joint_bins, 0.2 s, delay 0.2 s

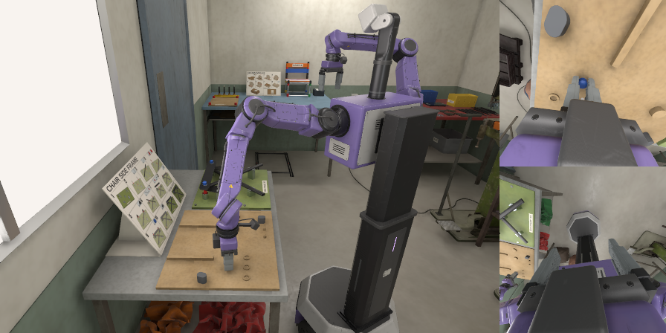R joints 151 24 72 99 2 -114 105, 357 -37 464, 0 0 -100, 0 -100 0, 94. L joints 146 69 -94 85 74 -53 -57, -69 703 25, 0 1 -100, 95 -32 0, 16. Torso joints 779. Base. Camera -743 992 702, 80 -43 -41, -47 -88 1

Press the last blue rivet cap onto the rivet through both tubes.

128 128 128 128 128 128 128 255 127 115 131 142 126 130 128 0 128 128 128 128
